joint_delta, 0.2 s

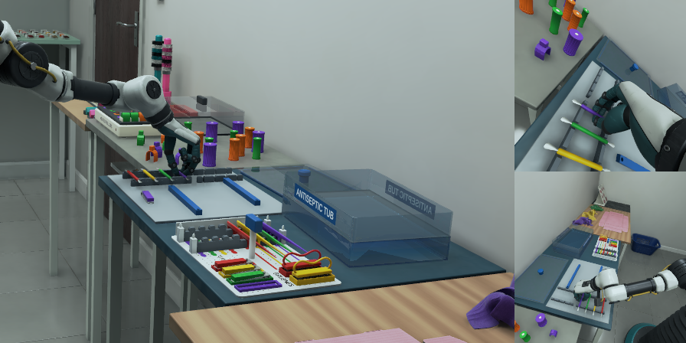R joints 38 3 39 -18 -45 33, 633 -299 23, 0 0 -100, 90 -43 0, 5, tips 15 36 124, 24 56 125, 6 56 126, -10 40 66, -21 39 60. Torso joints 448. Base. Camera -818 -1726 542, 75 61 -24, 64 -76 6

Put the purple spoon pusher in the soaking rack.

R499501509504493496495t500502500i500497500m500499500r500500500l500499500 B500500500
